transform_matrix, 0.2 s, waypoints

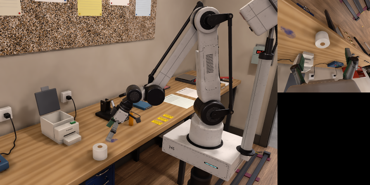R 402 -360 140, 36 -35 -86, 70 71 0, 126. Base. Camera 1157 442 751, -73 -59 -33, -64 77 4
matrix: -0.617 0.700 0.361 0.402 0.605 0.714 -0.351 -0.360 -0.503 0.002 -0.864 0.140; gripper: 0.126
base: 0.000 0.000 0.000

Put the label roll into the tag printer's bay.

matrix: -0.617 0.700 0.361 0.402 0.605 0.714 -0.351 -0.360 -0.503 0.002 -0.864 0.117
